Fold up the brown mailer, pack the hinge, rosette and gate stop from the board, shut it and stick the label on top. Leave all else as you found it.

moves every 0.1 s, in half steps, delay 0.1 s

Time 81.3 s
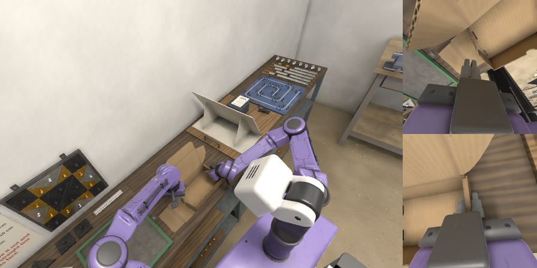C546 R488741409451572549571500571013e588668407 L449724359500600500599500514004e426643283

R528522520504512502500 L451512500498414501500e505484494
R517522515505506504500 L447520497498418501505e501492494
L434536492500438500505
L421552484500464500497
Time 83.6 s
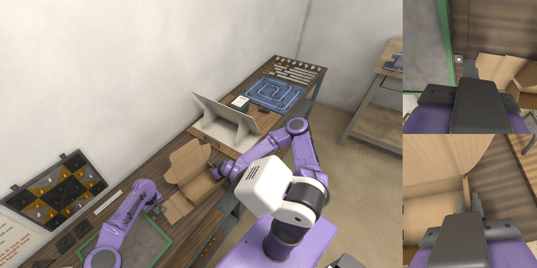C546 R491742411456573552576500565013e589668406 L424740354500600500575500566000e421650279

L495548513
L498540511
L500524507
hold
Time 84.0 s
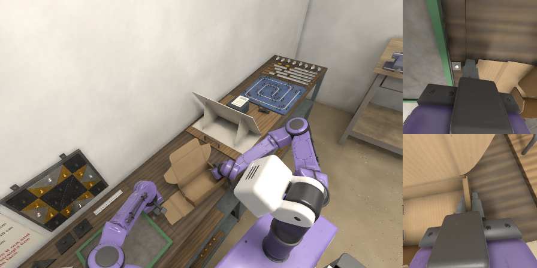C546 R491742411456573552576500565013e589668406 L423746356500600500577500564000e421653281

L505506507
L507504510
L511504512
L513504515
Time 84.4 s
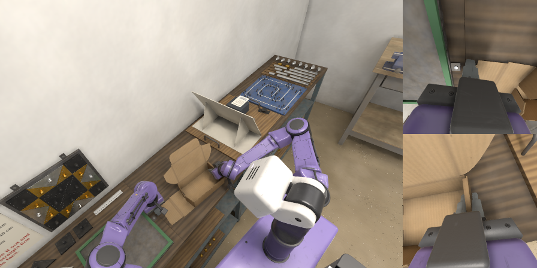C546 R491742411456573552576500565013e589668406 L424746356500600500577500564000e421653282

L512504514
hold
L507500510
L507496510
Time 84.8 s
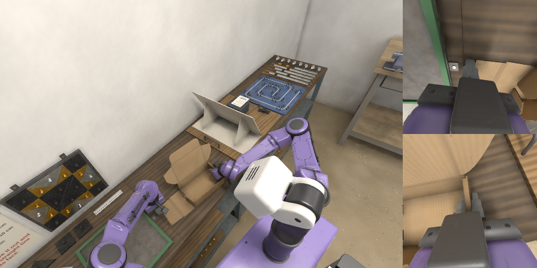C546 R491742411456573552576500565013e589668406 L424746357500600500577500564000e422653283

L507490510e498500497
L510480510e498496494
L511472509
L513468513
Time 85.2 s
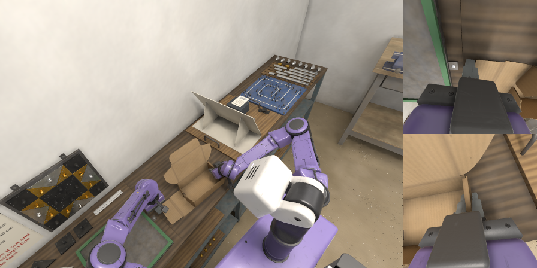C546 R492742411456573552577500564013e589668406 L424744357499600500577501564000e422652283

L516464516
L521460520
L526458523
R502518506 L529458524
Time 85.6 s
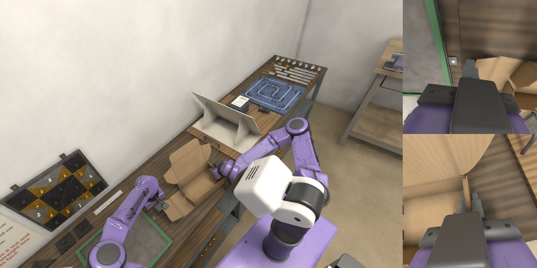C546 R492742411457574552577500564013e589668406 L426738359499600500577501564000e423649283

L524468520
L513480513
L490504492e491508487
L469530475e480520475
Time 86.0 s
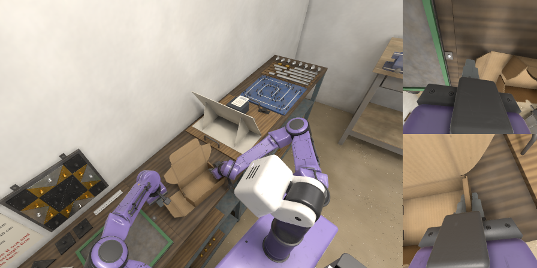C546 R492742411456574552577500564013e589668406 L428734360500600500577500564000e424647283

L465554473e478530479
L472566480e484532494
L487552492e491524501
Le496514501
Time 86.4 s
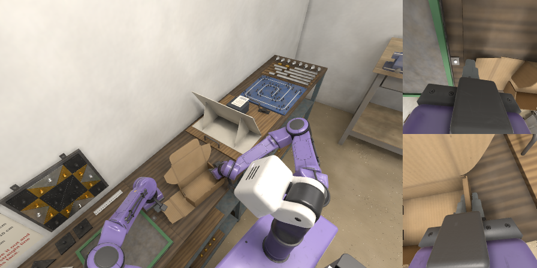C546 R492742411456573552576500565013e589668406 L424742356500600500577500564000e421652281

L498512501
hold
hold
hold
hold
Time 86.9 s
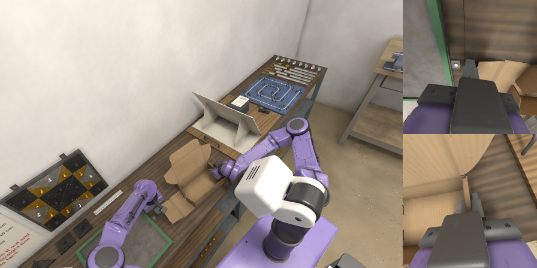C546 R492742411456573552576500565013e589668406 L424744356500600500577500564000e421652281

hold
L506506501498498501500
L510510500
L515508504
L516502509500498500500
L513490513
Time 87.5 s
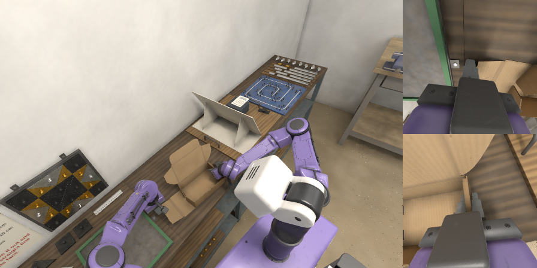C546 R492742411456573552576500565013e589668406 L425745356500600500576500565000e421652282

L513480513
L519470516
L522464521503500501500
L531460527509500503500
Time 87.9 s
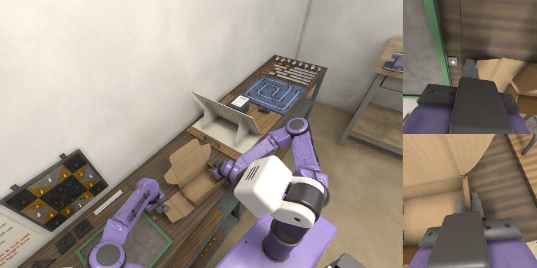C546 R492742411456574552576500565013e589668406 L426741357499600500576501565000e423650282

L538464534516500501521e507480495
L549476544518500502500e508486504
L557496548516498501527e510496518
L538520537510500508500
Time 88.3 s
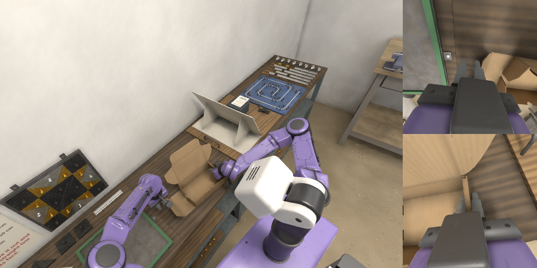C546 R492742411456573552576500565013e589668406 L432735362498600507576497565030e424647283

L513536515504500509500
L489550495502500511500
L477556484501500509500
L481550486
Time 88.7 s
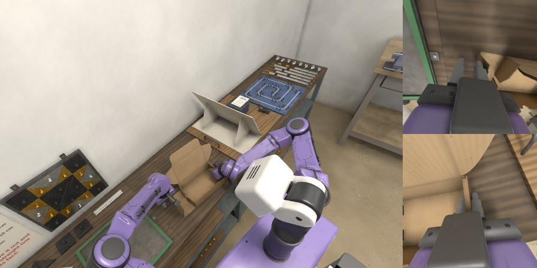C546 R492742411456573552576500565013e589668406 L435740364493599511576498565030e425648285

L489536495
L502520506
L512508514498500501500
L513502515
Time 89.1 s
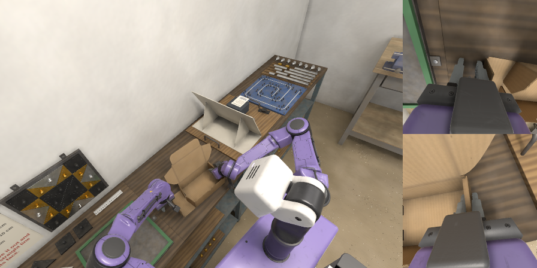C546 R492742411456573552576500565013e589668406 L433746363491599511576499565030e425649286

L513500515
L510496510504500499500e498502497
L506492508512500499500
L506488505522498500500
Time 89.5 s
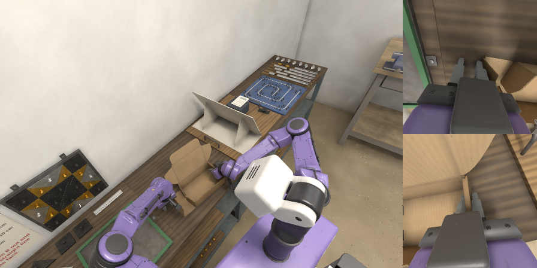C546 R492742411456573552576500565013e589668406 L434745364491599512576499565029e425649287

L505482507528498502500
L507478507536498502500
L508474509542498501500
L510472510547496497500e480488436
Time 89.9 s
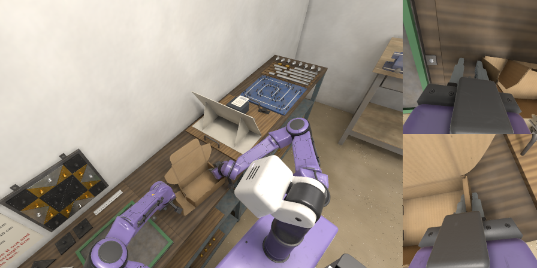C546 R492742411456573552576500565013e589668406 L435743364489596526575491565029e423646280

L512470511550494495500e477500435
L516470513552492494500e474512433
L521470517552490494500e470532438
L525472519552488494500e468552447
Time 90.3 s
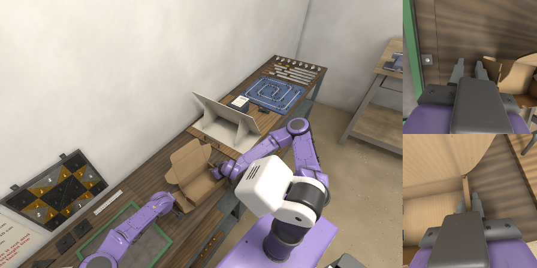C546 R492742411455573551576500566013e590668406 L436738365489586551573472563029e419647270

L530472523550488495500
L533472526544488497500
L531478527535490498500
L510498510522492504500
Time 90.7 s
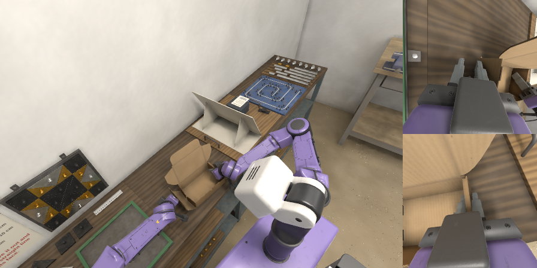C546 R492741411454572552575500566013e590668406 L440733368488571569567454559028e415655264

L479516488511496509500
L456518465503496512500
L449510457500498514500
L462488470500496514500
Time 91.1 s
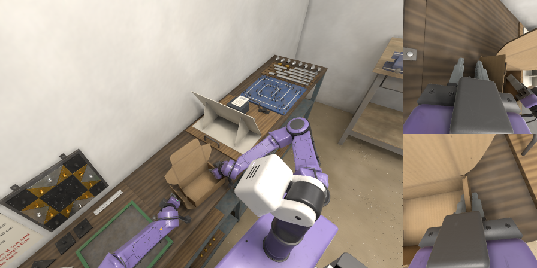C546 R492742411455573551575500566013e590668406 L438735366483566573567453558030e413660259

L482470488501496512500
L511466512502496506500
L530472530504498499503
L543482541507500495500
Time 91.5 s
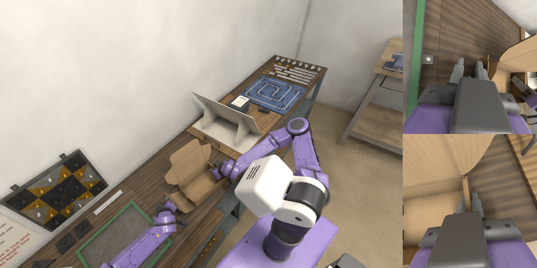C546 R492742411456573552576500566013e589668406 L436730363478564574568456559030e414658257

L545486544509500492506
L544490543507500493500
L543492541504500492507
L542498539
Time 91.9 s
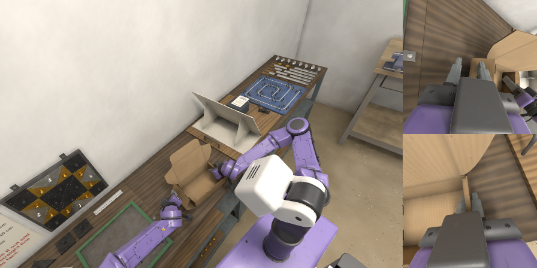C546 R492742411456573552576500565013e589668406 L443728370480562576566452557046e414658264

L539500536501500497506
L528504527
hold
L506504508
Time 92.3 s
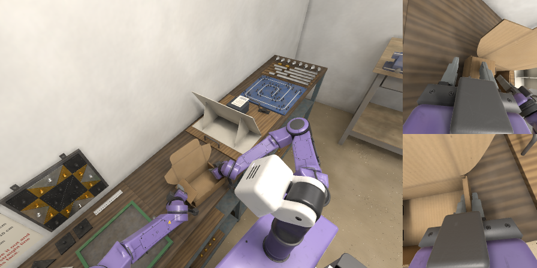C546 R492742411456573551576500565013e589668406 L448727374480561576566450557051e416658271

hold
L501504504500502500500
hold
hold
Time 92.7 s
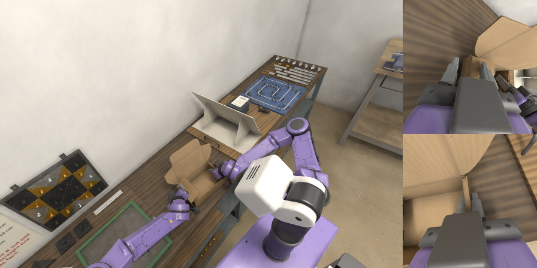C546 R492742411456573552576500565013e589668406 L449728375480561577566450556051e416659271

hold
L508504509490500510500
L516506516480500521495
L525508522473500531500
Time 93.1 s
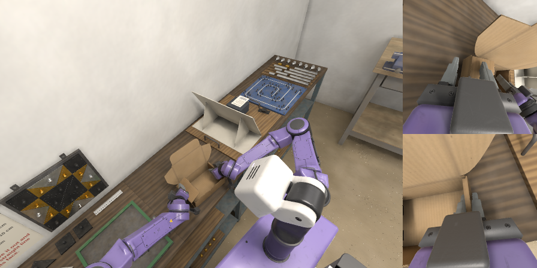C546 R492742411456573552576500565013e590668406 L450728375478563575568454558051e417657274

L527510525471500535491
L526512528469500536500
L526512528469500536486
L520516522468500534500
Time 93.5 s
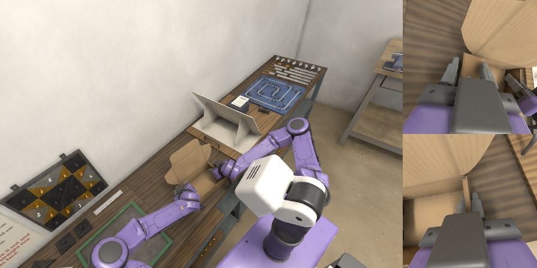C546 R492742411456573552576500565013e589668406 L454729379466569564574478563038e426650289

L515522514471500532496
L505530507478500525500
L498534501484500516496
L494538499
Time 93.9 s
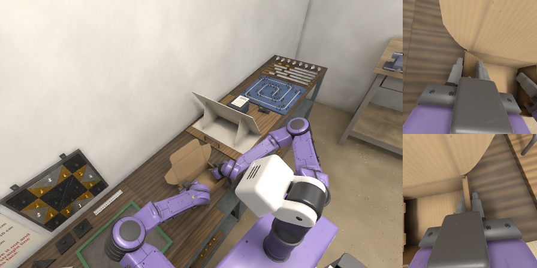C546 R492742411456573551576500565013e589668406 L456732380455570555576498565031e434648298

L491540497497500502494
L489542495
L489538495500500500497
L489526495
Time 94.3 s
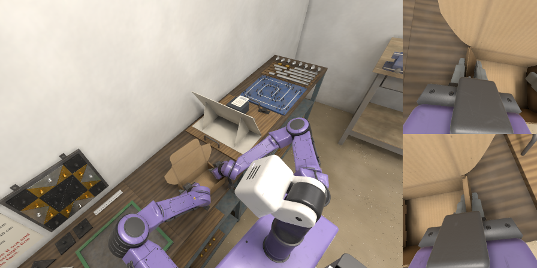C546 R492742411456573552576500565013e589668406 L455737380454570555576500565023e434650300

L491522497497498499491
hold
hold
hold
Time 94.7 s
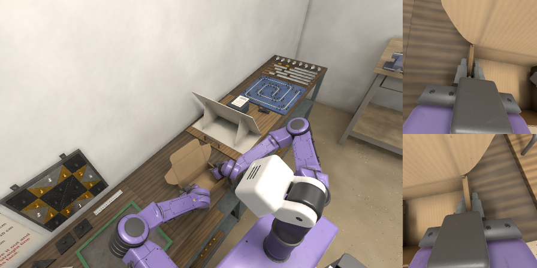C546 R492742411456573552576500565013e589668406 L454739379454570554576500565017e434651300

hold
hold
hold
hold
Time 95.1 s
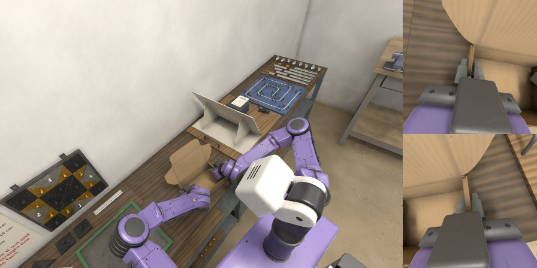C546 R492742411456573552576500565013e589668406 L454739379454570554576500565016e434651300

R500518507506500505508 L494510502
L494512502
hold
hold
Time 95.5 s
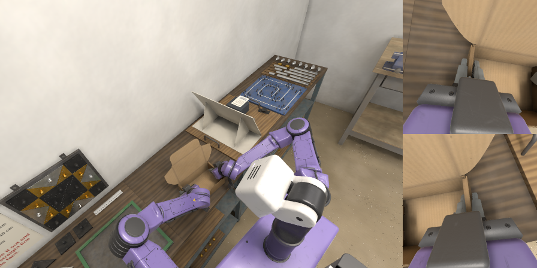C546 R492742411455573552576500565014e589668406 L454739379454570554576500565016e434651300

hold
L494512502
L494518502
L496524501
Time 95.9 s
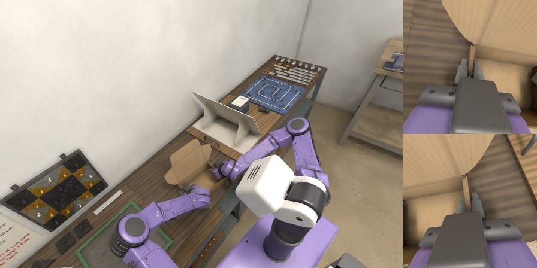C546 R492742411455573552576500565014e589668406 L454739379454570554576500565016e434651300

L496530501
L496536501499500498500
L496542501
L494546502
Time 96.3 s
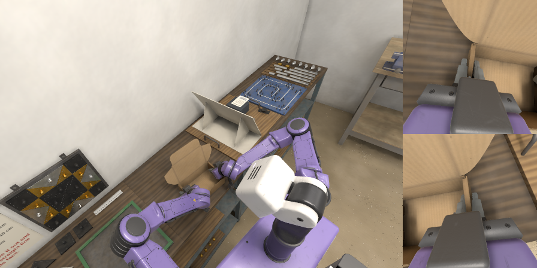C546 R492742411455573552576500565014e589668406 L454741379454571553575500566017e434652301

hold
hold
R500512507
R500506507 L493534505
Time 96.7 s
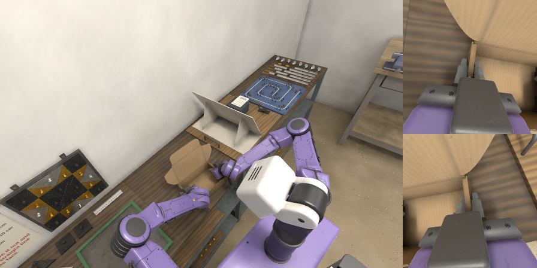C546 R492742411455573552576500565014e589668406 L454742379455573552576500566017e434652300

L493526505
L493518505
R499506506 L493508505
L493500505
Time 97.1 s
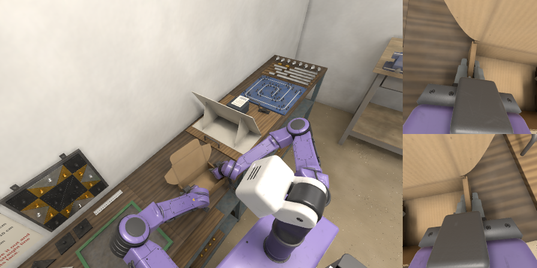C546 R492742411455573552576500565014e590668406 L455742378456574551576500565016e434652300

L493498505
hold
hold
hold
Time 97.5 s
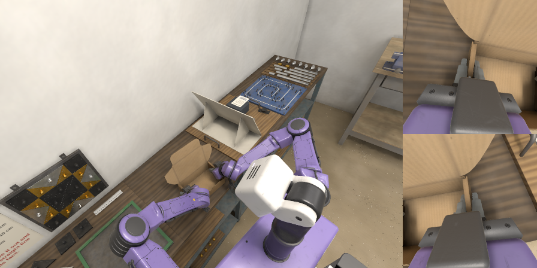C546 R492741411455572553576500565014e590668406 L455741378455573552576500565016e434651300

hold
L493502505
L493498505
hold
hold
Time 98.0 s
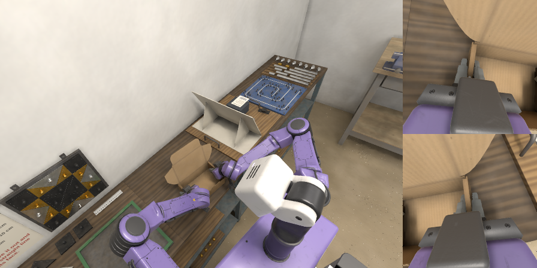C546 R492741411455572553576500565014e590668406 L454741379455572552576500565015e434651300

L495506503504500502497e496512501
L495512503502500503496
L495520503501500502508
L497526502501500502508
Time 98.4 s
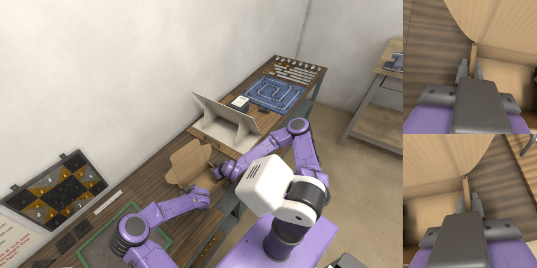C546 R492741411455572552576500565014e590668406 L454740379454571553576500565014e434652300

L497530502
L497534502
R499508506 L497538502503500501508
L497542502504500502500
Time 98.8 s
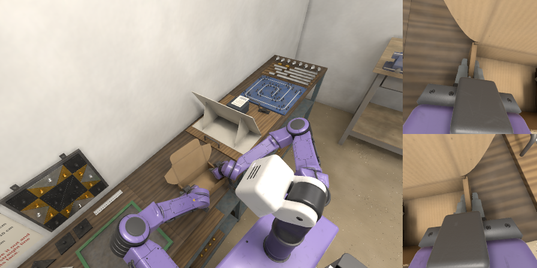C546 R492741411455572553576500565014e590668406 L454741379455572552576500565014e434652300

hold
hold
hold
hold
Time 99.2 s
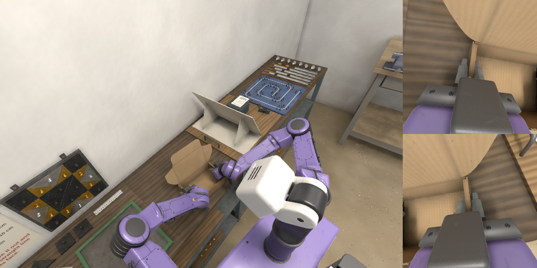C546 R492741411455572553576500565014e590668406 L454742379456574551576500565014e433652300

R496504505500500500500 L496504505500500500500
hold
hold
R497504507500500500500
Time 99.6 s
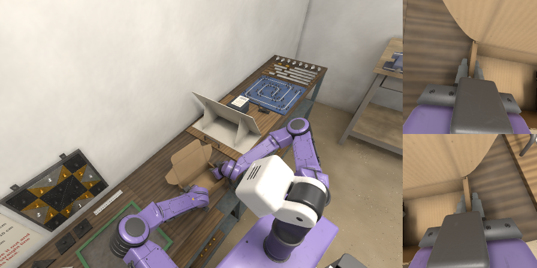C546 R492741411456573552576500565014e590668406 L454742379457575550576500565014e433652300

hold
L499504506504500502510
L498502504505500504506
R499504503 L498498504506500505511
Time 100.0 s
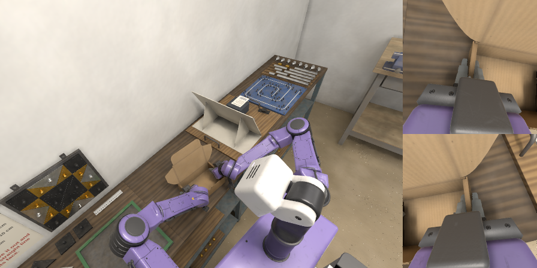C546 R492741412456573552576500565014e590668406 L454742379457575551576500565025e434652300

L497496502510500508500
L498492501510500508500
L504470492505500504500
L512442482498500497500
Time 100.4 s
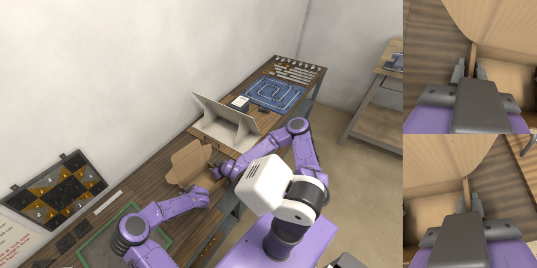C546 R492741412456573552576500565014e590668406 L454741379454571553576500565027e434651300

L517416471493500493500e492446457
L519408465488500489512e488442447
L516416460481500484500e484450441
L512424453474500477519e480456436
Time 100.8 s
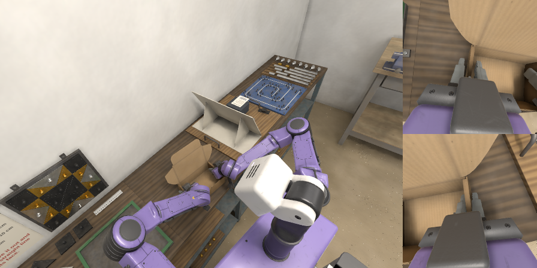C546 R492741412456573552576500565014e590668406 L457729375457575550576500565039e432642293

L508432448469500473500e478466433
L507436447468500471500e477476435
L506454459474502477500e484486453
Le491492472
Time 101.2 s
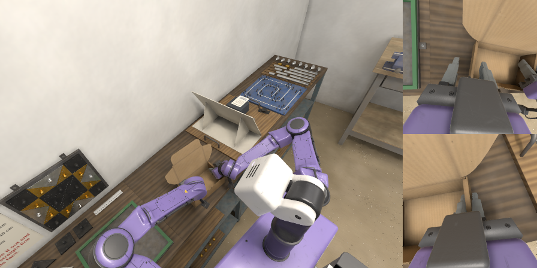C546 R492741412456573552576500565014e590668406 L458718367468587538576500565050e429637283

L502490492
hold
hold
hold
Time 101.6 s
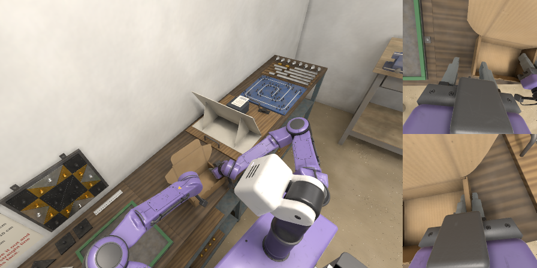C546 R492741412456573552576500565014e590668406 L458715365472590534576499565050e429637281

hold
L500502500
L498502497
hold
L496502498
hold
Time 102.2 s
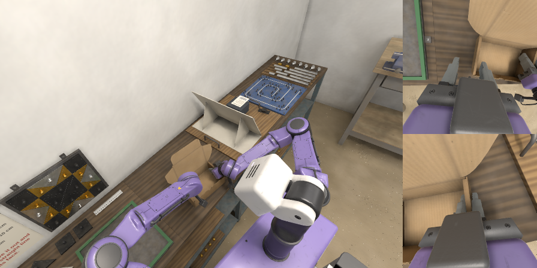C546 R492741412456573552576500565014e590668406 L458715364472590534576499565050e429637281

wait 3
R499506503 L500498500
Re498500501 L500492500e499494503
L500486500e501486502
Re492490503 L498480501e499478503
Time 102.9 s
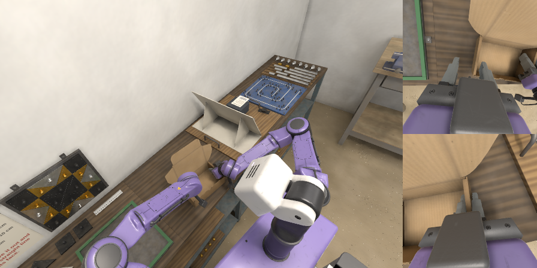C546 R492741412456573552576500565014e589667406 L458715364472590534576500565050e428636281

Re489486502 L499474503e501472502
Re488482503 L499466503e501466502
Re485478503 L498460501e501460502
Re483476504 L498454501e501454502
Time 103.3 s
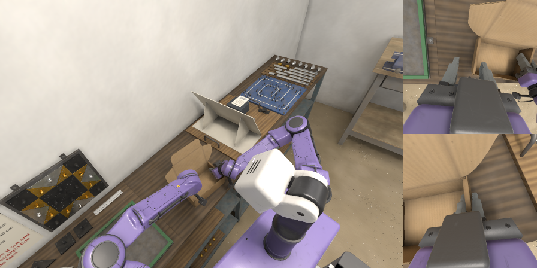C546 R492741412456573552576500565014e588664407 L458710364472590534576499565050e428631281

Re482474502 L498450501e501450502
Re482474502 L500448500e501448502
Re481474504 L500444500e501446502
Re480472502 L500442500e501444502
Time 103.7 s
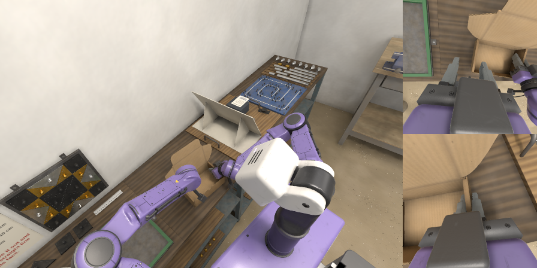C546 R492741412455573552576500565014e585660407 L458702364472590534576500565050e428623281

Re480472502 L498442501e501442502
Re478472500 L499442503e501442502
Re478474500 L499444503e501442502
Re480474499 L499446503e501444502
